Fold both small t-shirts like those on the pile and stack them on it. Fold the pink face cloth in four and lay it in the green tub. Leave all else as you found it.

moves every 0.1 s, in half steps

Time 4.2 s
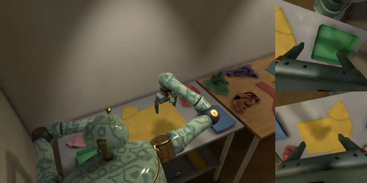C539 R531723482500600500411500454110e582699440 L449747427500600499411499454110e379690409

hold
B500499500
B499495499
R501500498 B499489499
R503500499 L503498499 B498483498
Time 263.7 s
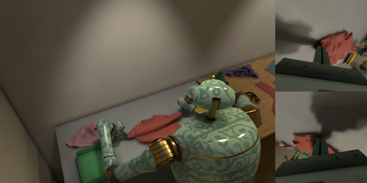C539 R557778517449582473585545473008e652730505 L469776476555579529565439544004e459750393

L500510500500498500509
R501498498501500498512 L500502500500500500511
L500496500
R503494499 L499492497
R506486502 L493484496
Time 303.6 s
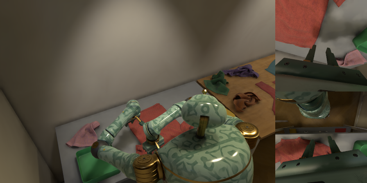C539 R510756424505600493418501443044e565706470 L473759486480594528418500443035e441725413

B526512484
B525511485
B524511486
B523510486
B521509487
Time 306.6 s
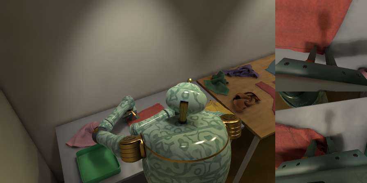C539 R491783444504600493413501450030e553725479 L469783514492598515413500451028e435735444

R509506504498500499490 L505502503500500500495
R507506504 L506500502
R505506503499500502494 L506500502499500502494
R508506503 L505502503
R509506504500500500494 L505502503500500500495
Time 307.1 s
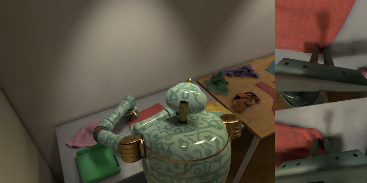C539 R492783445504600493413500450013e555726480 L471783515491598515413500451012e436735446

R508506505 L505502503
R507506504498500499496 L505502503500500500496
R508506505 L505502503
R507506504498502499497 L505502503
R505506503
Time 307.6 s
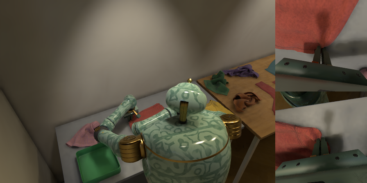C539 R493783446504600492413500451003e556725481 L472783515491598515413500451006e437735446

R503506502500500500505
R503506502500500500495 L500502500500500500495
hold
L500502500
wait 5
R502502501 L500500500
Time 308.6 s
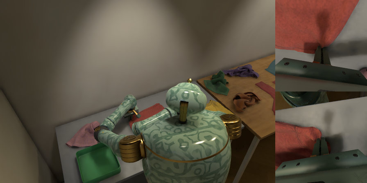C539 R494783446504600493413500451003e556725482 L472783515491598515413500451003e437735447

R502488501 L500488500
R503474499 L500478500
R501476498 L500480500
hold
R500498500
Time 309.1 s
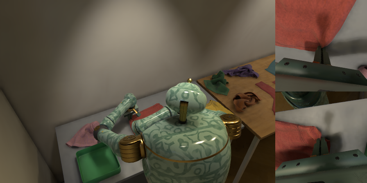C539 R494779446504600492413500451003e556723483 L472780515491598515413500451003e436734447

hold
hold
hold
R503488499499500502500e505504503 L500496500499500502500
R504478501497500505500 L502490501497500505500
R508470503496500507500 L503486499496500509500
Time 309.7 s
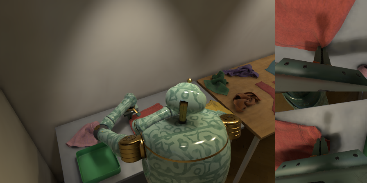C539 R494777446503600491413498451003e557723484 L472779516490598514413498451003e437733448

R509468504496500509500 L504486501495500511500
R514466507496500509500 L506488502495500511500
R521466511495500508500 L509486504495500511500
R528466516493500510500 L509486504495500511500
R534468517493500510500 L511486505494500513500
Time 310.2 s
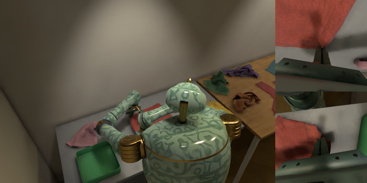C539 R499768449494599487414488451003e565720490 L474776516480597510414487451003e441729453

R541470522493500510500 L514488507496500514500
R546474525493500510500e567508525 L518490509495500516500
R551480528493500510500e577516522 L518492509493500514500
R555488529492498512500 L518494509493502514500
R555496529492500512500 L518496509496502514500
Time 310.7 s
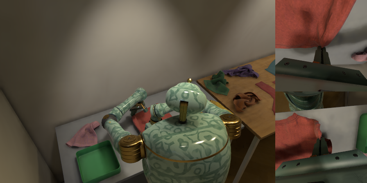C539 R511762456484597481416477452003e584723496 L478774519467594505416473453003e449725460

R555502529493500510500 L521498509496500514500
R551510528493500510500 L519500508494500513500
R549516527493500510500e583540487 L516504508493500514500
R542520523493500510500 L514508507496502514500
R536524519493500510500 L513508506496502514500
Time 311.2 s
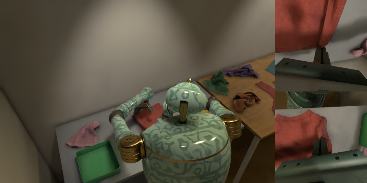C539 R524765463474594476418466454003e606731494 L482775521456590500420461455003e459723466

R529528514493500510500 L511510505494500513500
R525532514495500511500 L509510504495500511500
R518532509496500509500 L506510502495500511500
R513530506496500509500 L503510499498502511500
R508528503497500508500 L503510499496502509500
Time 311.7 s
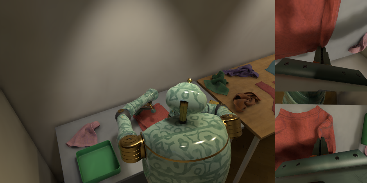C539 R530773467466590471422456455003e619740488 L484778522446584497424451457003e467724468

R504526501496500507500 L503510499497500508500
R502516501
hold
L498498499500500500500
hold
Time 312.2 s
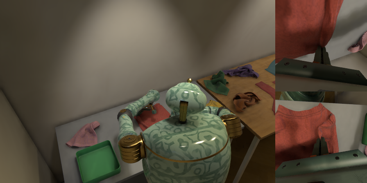C539 R530777467464588469423453456003e621742485 L484779522444582496426447458003e470724468

hold
hold
R498498499
hold
R498498499
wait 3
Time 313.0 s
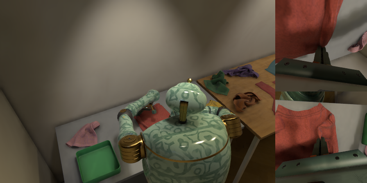C539 R530777467464588469423453456003e621742485 L484779522444582496426447458003e470724468

R509500504 L503500502
R519500508 L505500503
R524500511 L508500503
R523500513500500500510 L508498503500500500510
R514498507 L506496502500500500509
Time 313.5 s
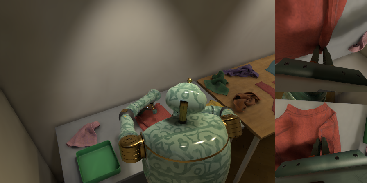C539 R535777469464588470423453456013e625741484 L486779523444582496426447458013e472724469

R508494503500500500517 L503492502500500500511
R504492501 L504492501
R504494501 L504492501
R511498505504500493500 L511496505504500493500
R519500510507500486500 L516498508509500487500
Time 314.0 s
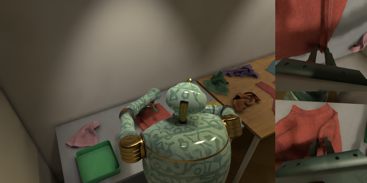C539 R537776470466590471422456455024e627740485 L488778524446584497425450457025e473723469

R525500514508500484500 L518500509511502483500
R526500515511500483500 L519500510514502483500
R525502514511500483500e495484511 L519500510514500483500e482514491
R525502514509500482500 L519500510512500482500
R525502514509500482500 L519502510512500482500
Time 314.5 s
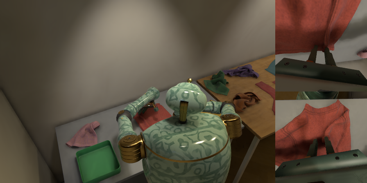C539 R543776474481596479416473452024e626734488 L493778527460591507418468453025e469726467

R525500514509500482500 L519500510514502483500
R526500512508500484500 L519500510513502484500
R526496512510500485504 L518496512511500483504
R525478514507500490500 L523476513508500488500
R525458514502500497508 L526454512503500495504
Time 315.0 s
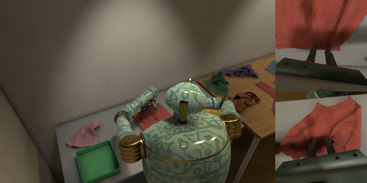C539 R550774478492599486414486451034e625728492 L498775530472595516414483451033e466727466

R525446514 L529442514
R524450511 L526446512
R514468507 L514466507
hold
L500498500
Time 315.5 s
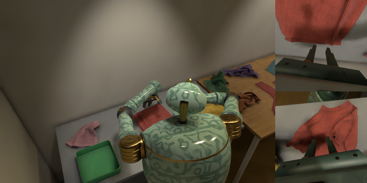C539 R554765480491599486414486451033e630720493 L502766533472595516414483451033e470721469

hold
R504500501501500498500 L504500501
R525504514503500495500e516502494 L525506514502500497500
R545508530503500492500e534500484 L546512528507500493500
R557510537503500492500e544496481 L558514536508500491500
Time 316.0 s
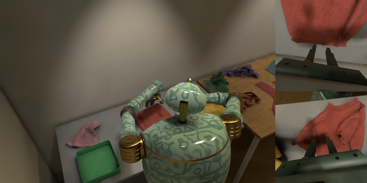C539 R560767484495599487413489451033e633720491 L509768537475595518414487451033e475721470

R560510537505500492503e545492479 L560514537508502491500
R560510537505500492500e543494478 L560516537508502491500
R559508538505500492500 L560514537511500490500
R561510538505500492500 L562516536511500490500
R556514535505500492500 L558518536508500491500
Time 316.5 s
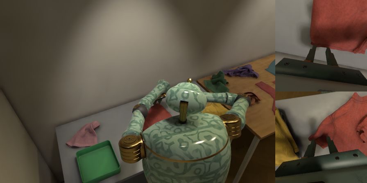C539 R575770494502600492413498451036e644718486 L524773546483595525413497450033e493718471

R536530521 L538526522506500494500
R512548508 L513534509
R500558500 L500542500
R498556499 L501540498501502498500e509502497
R499538497 L501526498e502498501
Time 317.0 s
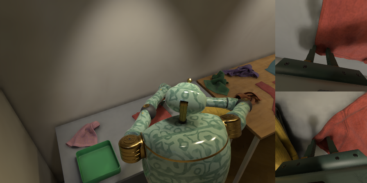C539 R579782496504600492413500450036e646724482 L527782548485595527413500451033e505716469

R498518499 L494512501e498498499
R497506498 L497504498e498500499
R495506497500500500494 L496502499500500500495
R493506496
R493506496500500500494 L494502498500500500490
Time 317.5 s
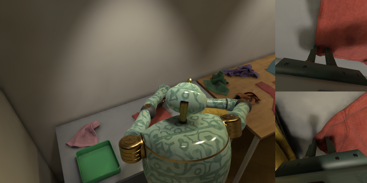C539 R578783496504600493413501450025e645725482 L527783548485595527413500451021e504716469

R493506493 L495502497
R493504493497500501494 L492502497500498500495
R493504493 L492502497
R493506496497500501493 L492502497500500500495
R493506496 L492502497
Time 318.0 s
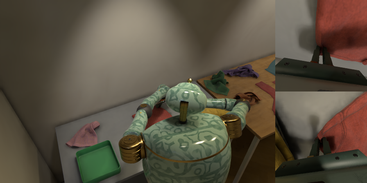C539 R576783495505600493413501451013e644725483 L525783547485595527413500451012e499717470

R494506494499500502496 L492502497500500500497
R493506493 L493502496
R493506493500500500497 L495502497500500500497
L494502498
R498506496497500501505 L496502499499500502504
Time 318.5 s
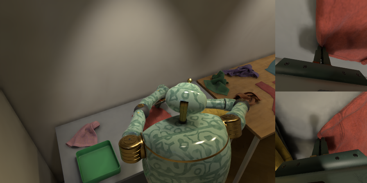C539 R575783494504600494413501451003e643726483 L524783546485595527413501451005e495717471

R499506497497500501500
R499506497498500499495 L500502500500500500495
hold
hold
R501506498499500502500
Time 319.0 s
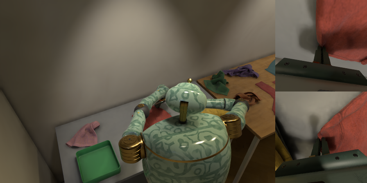C539 R575783494505600493413501450005e643726483 L524783546485595527413500451004e495717471

hold
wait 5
R499504497
R499492497 L500492500
R501476498 L500480500
R501474498 L498480499
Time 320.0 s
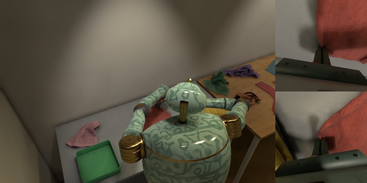C539 R575781494504600493413500450002e644724484 L524781546485595527413500451004e494716471

L498488499
hold
hold
hold
hold
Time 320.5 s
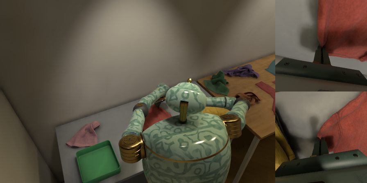C539 R575779494504600493413500450002e644723484 L524780546485595527413500451004e494716471

R498488499502500497500 L501496498501500498500
R497476498503500495500 L499492497502500494500
R493468496504500493500 L497488498504500491500
R490466493503500492500 L497488498502500489500
R485466490504500491500 L497486498502502489500
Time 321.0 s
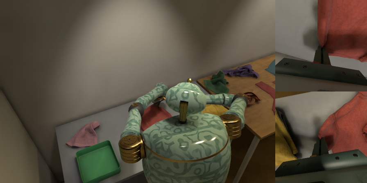C539 R573773493509599495413506451002e641719487 L523778546491595529413506451004e487716472

R480464487504500491500 L495486497502502489500
R472462484505500492500e457474529 L492486495503500488500
R465462480505500492500e449472531 L490486493504500486500
R459466475505500489500 L487488494504502486500
R454470472505500489500 L486490493504502486500
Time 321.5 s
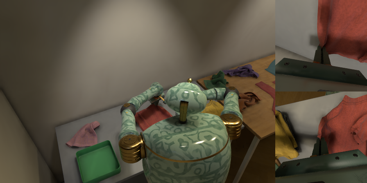C539 R565764488518598500414516451002e629711495 L521775545502595532414518452004e475716471

R446472469505500489500 L485492490504500486500
R443476467507500490500 L483492489504500486500
R439484465508500488500e399466520 L483494489504502486500
R439492462505500489500e401476512 L482496491504502486500
R439498462505500489500e397480504 L483500489504500486500
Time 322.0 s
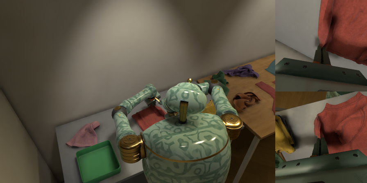C539 R549759480528596505416527452002e604701501 L517773542514593535416530454004e463718468

R441504466507500490500e404484497 L483504489504500486500
R444510468507500490500e410492491 L485506490503502485500
R449516469505500492500e416500486 L487504491503502485500
R455522473505500492500e426506485 L488508492504502486500
R462526478505500492500e434510483 L488510492505500489500
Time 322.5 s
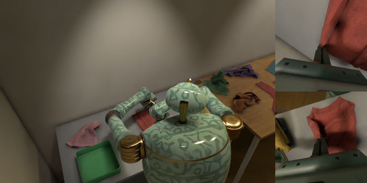C539 R536763472537592510419537454002e581699499 L513775540526589538420542456004e453722464

R469528482505498492500e444514483 L490510493503500488500
R475530484505498492500 L493510496503500488500
R482530488504500493500 L495510497505502489500
R488530492504500493500 L497512498504502491500
R493528496504500493500 L498510499504500491500
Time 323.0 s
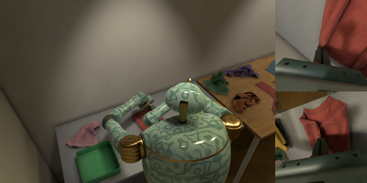C539 R530771469543589515423545456002e569703495 L511778539534585540425551458004e448727460

R498524496503500495500 L499510497503500492500
R499514497
hold
R500500500
hold
hold
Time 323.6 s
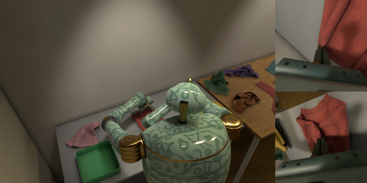C539 R530774469545588515423546456002e566705493 L511779539537583541426553458004e447728459

R499498497501500498510 L500496500500500500510
R498496496501500498522 L500494500500500500521
R495494497 L500492500
R495494497499500502500 L499492497
R490496493496500507500 L493494493496500507500e498482506
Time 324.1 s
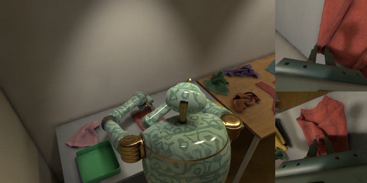C539 R529773468544588515423546456024e565704493 L511778539536584541426552458025e447728459

R485500490494500513500 L483498489491500513500
R482502488493500514500e517526504 L481500490489500517500
R480502487492500516500 L480502487490500519500
R482502488490500515500 L482500488490500519500
R482500488490500515500 L480500487490500519500
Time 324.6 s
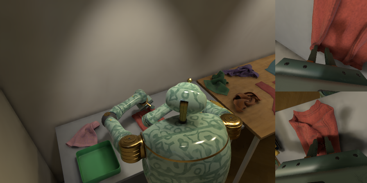C539 R524774465532594508418532453024e569710494 L506778536522592533419536454025e448722461

R482500488493500514500 L480498487488500518500
R480500487493500514500 L480500487488500518500
R480500487492500516500 L480500487490500519500
R483496489490500515504 L482496488491500518504
R489476495e508500505 L482470483
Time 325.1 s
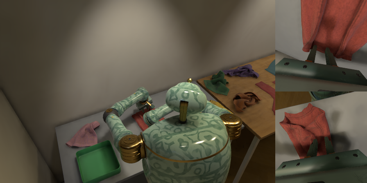C539 R519773463520598501415518451029e572715494 L501778533507597524414518452029e451718464

R493452500499500504509e500472507 L485444478498500503504
R495440504502500501500e496454507 L484430477499500502500
R498442503 L485432478
R501464503 L493456486
R500486500 L497484493
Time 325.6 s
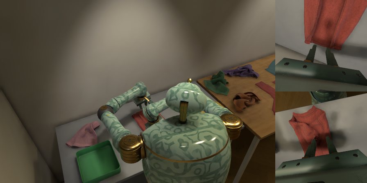C539 R518761463519598501414517451033e572706496 L498764528506597524414517452033e444709462

hold
hold
R503498502499490502500 L498494489499512502500
R508496505498478503500 L495490475499526504503
R512496508498474503500 L495488468499532504500
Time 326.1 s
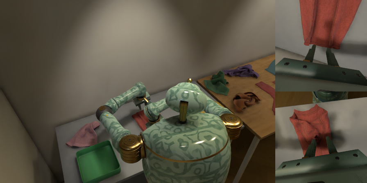C539 R519761464517598502419515443033e573707496 L497763525507597523409515462036e442709461

R512496508498474503503 L494490465498532503500
R512496508498474503500e518518505 L495490463498532503500
R513496506498474503500e521520504 L495490461499532504500
R514496507498474503500 L497488457499532504500
R516494508498474503500 L498486456497532505503
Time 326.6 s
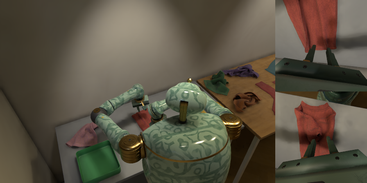C539 R523760467514599504435512425036e579710497 L496760515510598519401512490036e436708457

R517496507498474503500 L500488452497532505500
R519496508498474503500 L500490450498532506500
R520496506498474503500 L503490447499532504500
R520494506497474505503 L503490447498532503500
R520494506497474505500e528522501 L506492447498530503500
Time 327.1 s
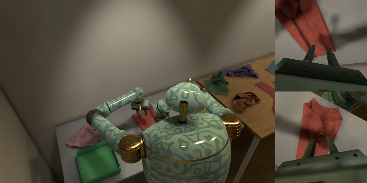C539 R528759469508600504454507412039e586713499 L496757502511598515402508519039e431707453

R521496504498474503500e526522500 L507492445497530505500
R522498503498476503500 L508492443498532506500
R523496501498476503500 L511492443497532505503
R524496499498474503500 L513494444498532503500
R523498498498474503500 L515496445498532503500
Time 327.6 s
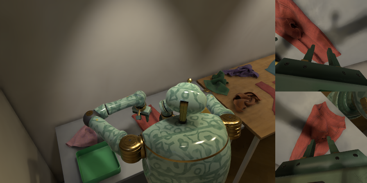C539 R534758469504600503475504403039e594718499 L498756488511599511411505545042e427706450

R521500497498474503503 L516498446499532504500
R521498497498474503500e525522495 L518498447498532506500
R522498495498474503500 L518498447497532505500
R522500493498474503500 L520500448497532505503
R522500493498474503500 L520502451498532503500
